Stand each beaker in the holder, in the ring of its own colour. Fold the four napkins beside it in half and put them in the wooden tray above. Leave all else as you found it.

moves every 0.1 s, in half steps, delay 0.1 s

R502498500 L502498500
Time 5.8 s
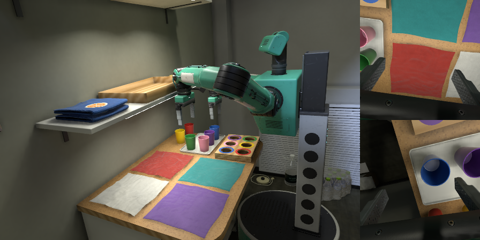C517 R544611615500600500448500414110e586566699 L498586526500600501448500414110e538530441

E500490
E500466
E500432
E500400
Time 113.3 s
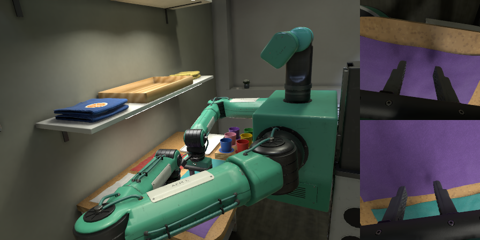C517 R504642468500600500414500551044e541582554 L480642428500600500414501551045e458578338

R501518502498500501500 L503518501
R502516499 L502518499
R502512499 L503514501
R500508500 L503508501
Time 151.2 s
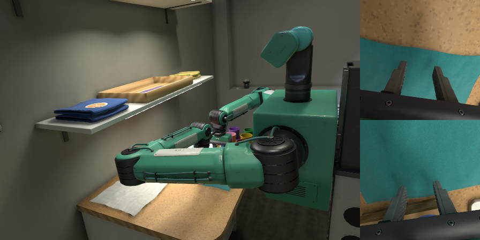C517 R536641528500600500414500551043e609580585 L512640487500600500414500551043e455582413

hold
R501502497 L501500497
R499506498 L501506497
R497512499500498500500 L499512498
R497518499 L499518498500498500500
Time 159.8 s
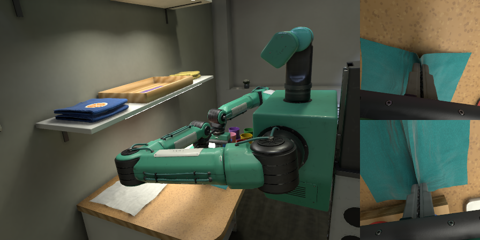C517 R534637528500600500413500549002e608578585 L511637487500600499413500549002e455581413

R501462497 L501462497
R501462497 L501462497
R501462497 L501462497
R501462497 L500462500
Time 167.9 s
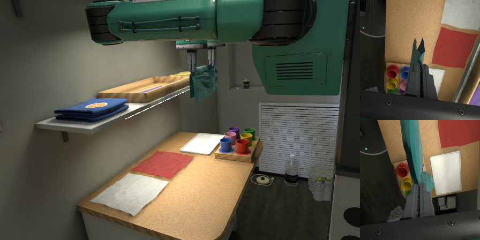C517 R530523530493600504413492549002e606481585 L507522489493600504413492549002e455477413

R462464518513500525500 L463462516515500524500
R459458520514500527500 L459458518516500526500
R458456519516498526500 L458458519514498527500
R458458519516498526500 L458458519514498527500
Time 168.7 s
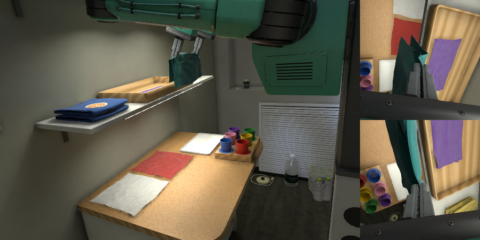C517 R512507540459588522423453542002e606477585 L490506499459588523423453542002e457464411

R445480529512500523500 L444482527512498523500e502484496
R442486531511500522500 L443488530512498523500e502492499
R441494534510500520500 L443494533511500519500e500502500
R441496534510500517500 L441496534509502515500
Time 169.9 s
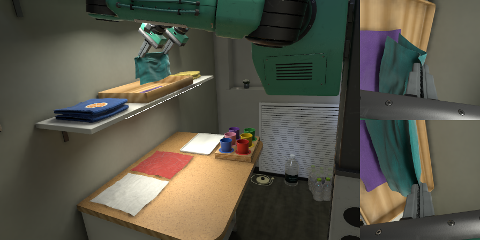C517 R475505562438571533437429533002e592481583 L452504521438571533438429533002e457466414

R455508523 L455508523
R457510522 L457512522
R457510522 L459512520
R459512520 L459512520
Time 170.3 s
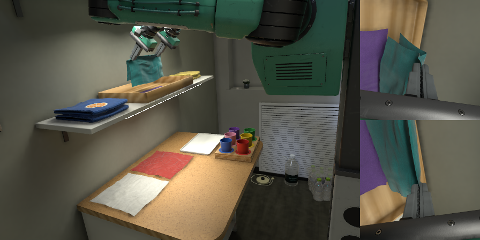C517 R465508568438571533437429533002e585482581 L442507526438571533437429533002e458468416

R460512519 L458512519
R460512519 L460512519
R459512520 L460512519
R460512519 L460512519
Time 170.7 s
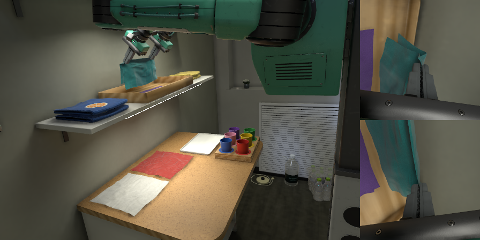C517 R454511573438571534437429533002e579484579 L432510532438571533437429533002e459472420

R464510517 L462512518
R465508516 L467508515e510508520
R472506512 L474506511
R480504510 L479504508
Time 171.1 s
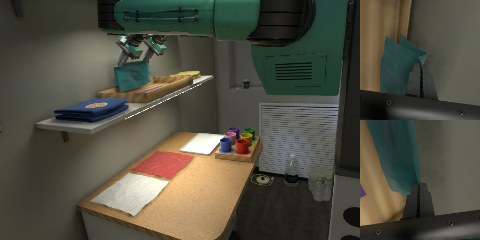C517 R447514577438571533437429533002e573485577 L425513536438571533437429533002e461474424

R487502506 L486502504
R491500501 L491500501501500502500
hold
hold
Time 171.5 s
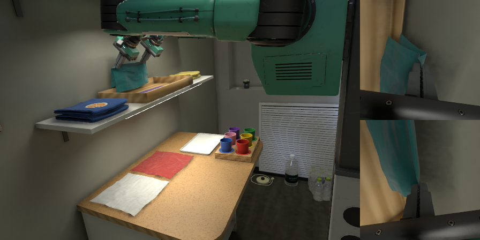C517 R445515579438571534438429533002e571486576 L422514538438570534438429533002e461475425

hold
hold
hold
L501498495
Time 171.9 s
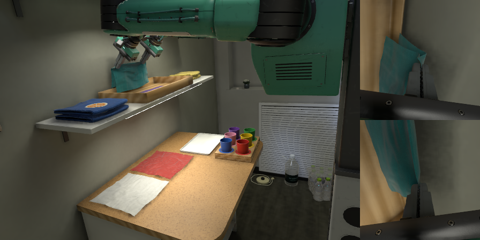C517 R445515579438571534438429533002e571486576 L422514538437570534438429533002e461475425

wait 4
R502498496
R504498495 L503500493
R508502493500502500500 L506502494
R514506492 L511508491
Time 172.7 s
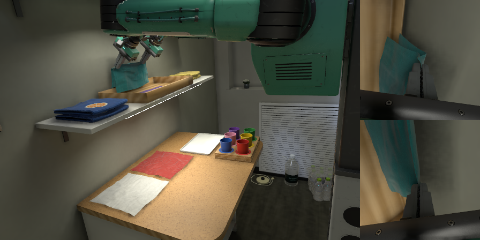C517 R445515578438571534438429533002e572486577 L423514537437570534438429533002e461475425

R517510490 L517512490
R521514488 L521514488500502500500
R522516486 L522516486499502498500
R524518485 L524520485
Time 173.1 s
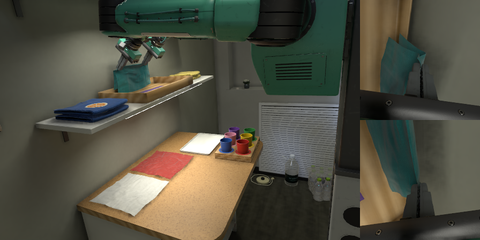C517 R449518577438571534438429534002e575487578 L426518536438571534438429534002e460476423

R524520485 L524520485
R526520484 L524520485
R526520484e512508504 L525522483
R525522483498502501500e512506504 L525522483
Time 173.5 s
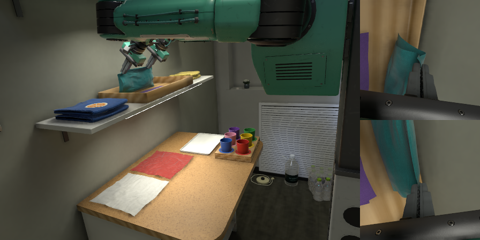C517 R454523575438571534438429534002e579489580 L431522533438571534438430534002e458478421

R525522483 L525522483
R525522483500500500500 L525522483
R523522484 L526520484
R523522484 L524522485
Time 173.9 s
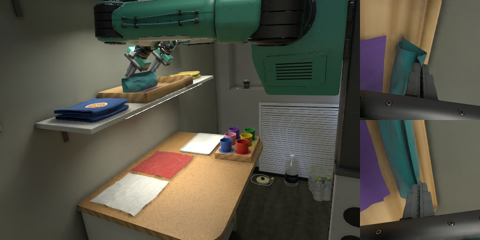C517 R459528571438571534438429534002e583491581 L437528530438571534438429534002e457480419

R524522485 L523522484
R522522486 L521522485e499508498
R519520486 L521522488e500506500
R519520486 L521520488
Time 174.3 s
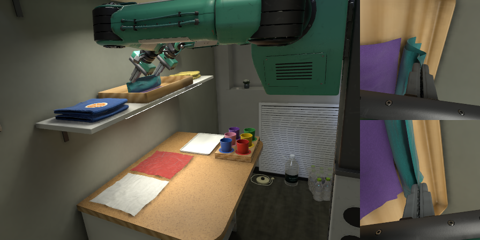C517 R463533569438571534438429534002e586494582 L440532528438571534438429534002e457482418

R518520487 L519522486
R518522487 L519522486
R518522487 L519522486
R519518486 L518520487
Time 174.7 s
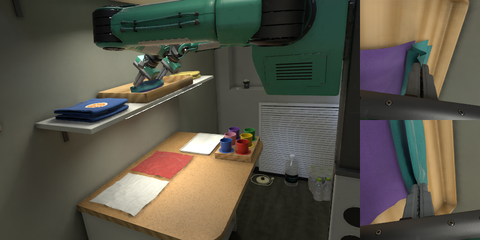C517 R467538567438571534438429535002e589496582 L444537526438571534438429534002e456484417

R519516486 L519516486
R522512486499500498500 L521512488499500498500
R522508486498500497500 L519508486498500497500
R522504486498500497500 L521504485498500497500
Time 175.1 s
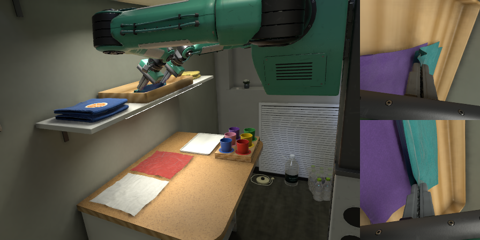C517 R471542565438571533438430535002e592497583 L448541524439572534437430534002e456486417

R519500486500500496500 L521500485498500497500
R518498487500500496500 L519498486498500497500
R516498488498500497500 L516498488498500497500
R513500490 L511500491
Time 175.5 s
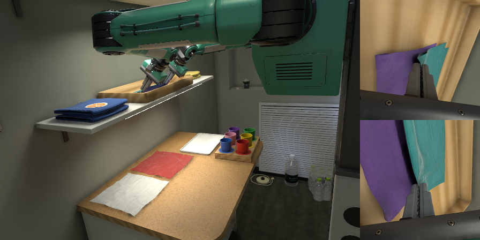C517 R475542563441574533436432536002e593497583 L452542521441574532435432536002e456486416

R508498493 L509498495
hold
L502498496
hold
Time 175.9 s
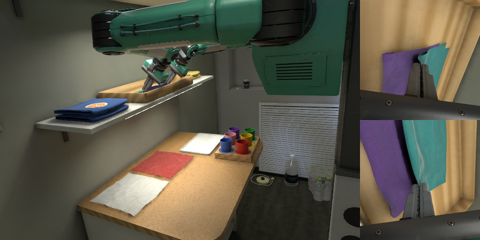C517 R476543562441574532435433536002e594497583 L454542521441574532435433536002e456486416

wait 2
R499494498 L499494498
R497490499 L496490500501500497500
R491484501499500498500 L492484502
R488478503 L488478503
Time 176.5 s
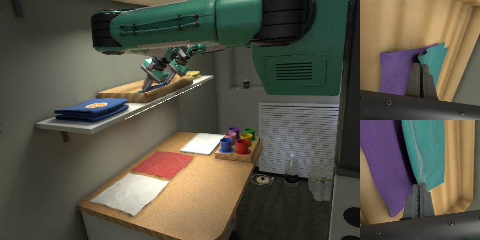C517 R475540563441575532435433536002e593496583 L452540522442575532434434536002e456486416

R483472506499500498500e482480497 L483472506e504480507
R480466510501500497500 L479466508499500498500e503478505
R478462511 L477464509
R477462509499498498500 L476462510499500498500
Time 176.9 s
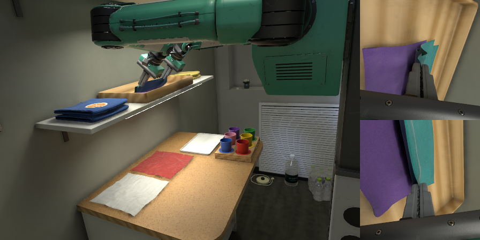C517 R470534565443576532434435536002e590492583 L448533524443576532433435536002e456481416

R476462510499500498500 L476464510499500498500
R477464512499500498500 L476464510
R476466510 L476466510499500498500
R474468511499500498500 L476466510
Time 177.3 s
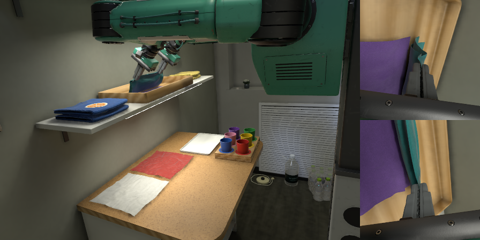C517 R466527568443577530433436537002e586489582 L443527527444577531432436537002e457478418

R474470511501500497500 L474468511501500497500
R474470511 L474472511
R475470513500500500500 L474472511
R474470511499500498500 L474472511500500500500
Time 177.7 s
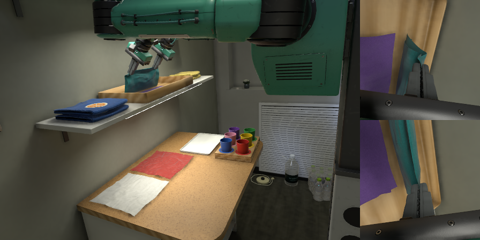C517 R459521571445578530432437537002e581486580 L437520530445578531432437537002e458477419

R475470513 L474472511499500498500
R476472510 L476472510
R479478508500500500500 L479476508
R484482505499500498500 L483480506500498500500
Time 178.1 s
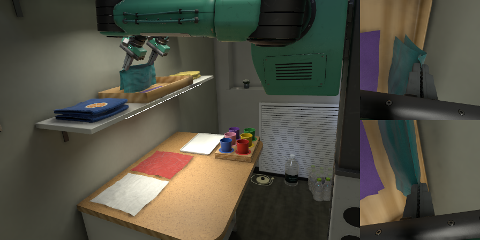C517 R454517574445578530431438537002e576484578 L432516533446579530431438537002e459475422

R490486503 L488486503
R494488501 L494490501500500500500
hold
hold
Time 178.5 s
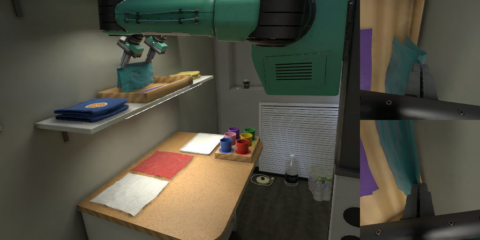C517 R453515575446579529431439538002e574483577 L430514534446579530431439537002e460474424

hold
hold
hold
hold
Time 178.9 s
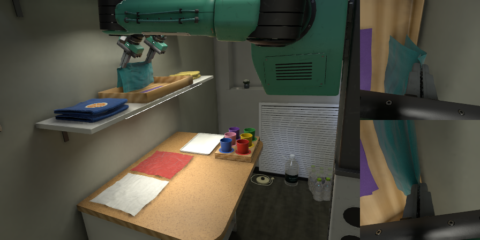C517 R453515575446579529431438538002e574483577 L430514534446579530431438537002e460474424

hold
hold
hold
hold
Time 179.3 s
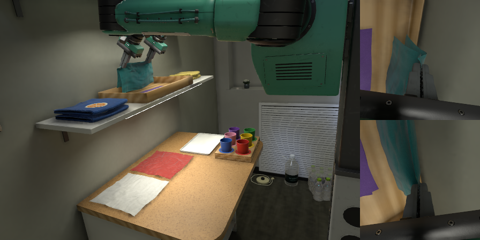C517 R453515575446579529431438538002e574483577 L430514534446579530431438537002e460474424

hold
hold
hold
hold
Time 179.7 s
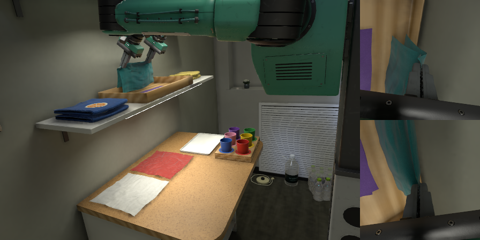C517 R453515575446579529431438538002e574483577 L430514534446579530431438537002e460474424

hold
hold
R501500497 L501500495
R502502496 L501504495
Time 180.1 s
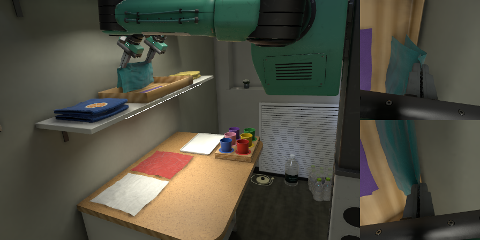C517 R453515575446579529431438538002e574483577 L430514534446579530431438537002e460474423

R504508495 L504508495
R504512495 L504512495e502500503
R504516495 L506516494e501504506
R506520494 L506518494500500500500
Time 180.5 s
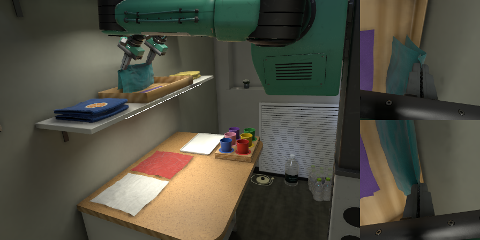C517 R453518575446579529431438538002e575484578 L431517534446579530431438537002e460475423

R506522494 L508522493
R506520494 L506520491
R508518493 L508520490
R511518491501500502500 L511518491
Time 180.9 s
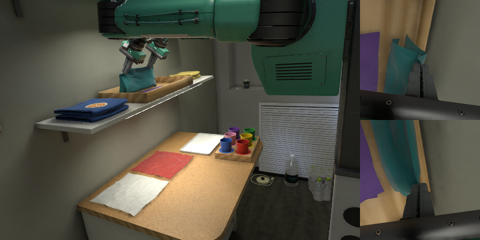C517 R454523574446579529431438538002e576487578 L432522533446579530431439538002e459477422

R514518489 L513518490499500503500
R514520489502500503500 L514520489
R516518488 L516520488502500503500
R517518490502500503500 L516518488
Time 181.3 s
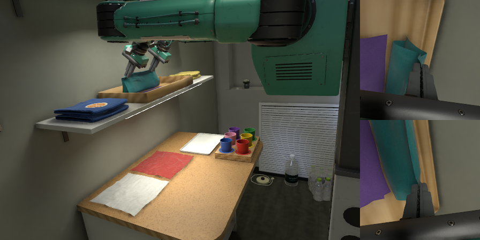C517 R457527573444577530432437537002e579489579 L435527531445578530432437538002e459479421

R516518488 L516518488502500503500
R516518488501500502500 L516520488
R514518489502500503500 L516520488502500503500
R514518489 L516518488
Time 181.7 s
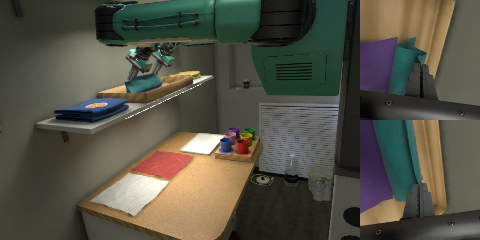C517 R460531571443576531433435536002e582492581 L438531530443576531433435537002e458481420

R516518488502500503500 L516518488502500503500
R516518488 L516518488
R517518490502500503500 L516518488502500503500e499506498
R517518490 L516518488502500503500
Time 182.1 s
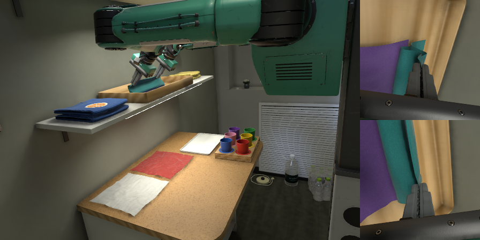C517 R463536569441574532435433535002e585494581 L441535528442575532434433536002e457483419

R517518490502500503500 L517518490
R516518488 L516518488502500503500
R514516489502502503500 L514516489
R513514490 L513514490
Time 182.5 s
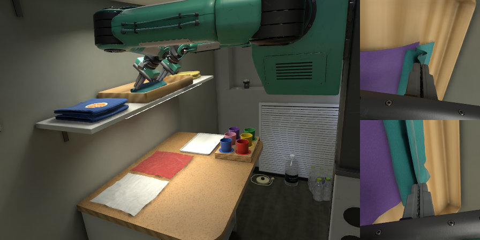C517 R467540568440573533436431535002e588496582 L444539526440573533436431535002e457485418

R510508494501500502500 L509510492501500502500
R506502494 L506504494
R504500495
hold
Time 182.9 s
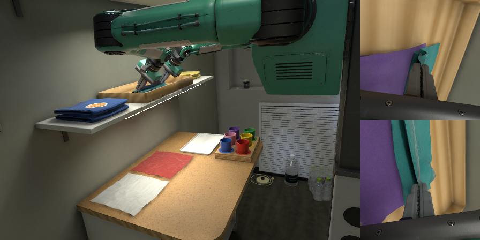C517 R468542567439572533437431535002e589497582 L446541526439572533437431535002e457486418

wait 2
R502496496 L502498496
R504496495 L506498494
R509496492502500499500e495494499 L509498492
R513498490e501492502 L513496490499500498500
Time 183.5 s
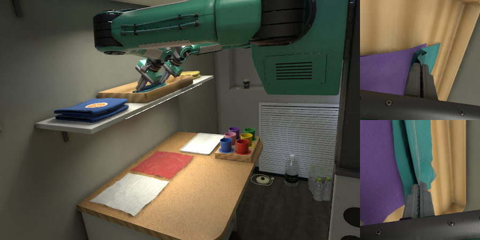C517 R468542567439572533437431535002e590497582 L446541525439572533437431535002e456486417

R513498490499500498500 L514496489
R514498489 L513496490499500498500
R513494490499500498500 L513496490
R513498490501500497500 L514498492499500498500
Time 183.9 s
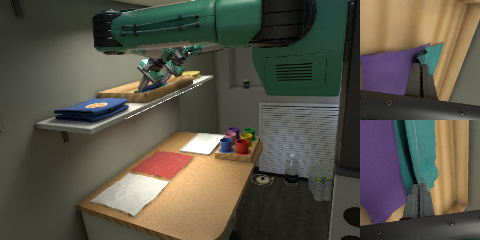C517 R471542565440573533436432535002e591496583 L449541524440573532436432535002e456486417

R509498492 L510498494
R508498493 L506498494
hold
hold
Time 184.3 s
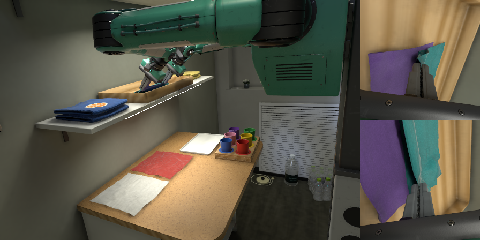C517 R473542564441574533435432535002e592496583 L450541523441574532435433536002e456486417

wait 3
R502496496 L504498495
R506496494 L506498494
R509496492499502498500 L509498492
R512498493 L511498491501500497500e500496500
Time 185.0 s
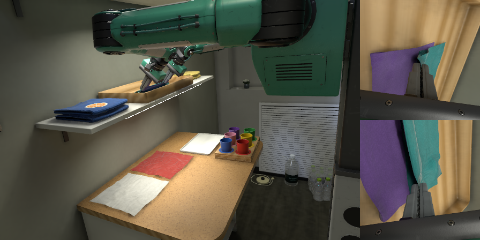C517 R473542564441574533435433535002e592495583 L451541523441574532435433536002e456486417

R512498493 L514498492
R512498493498500501500 L512498493
R509498492 L510500494
R508498493 L506498494
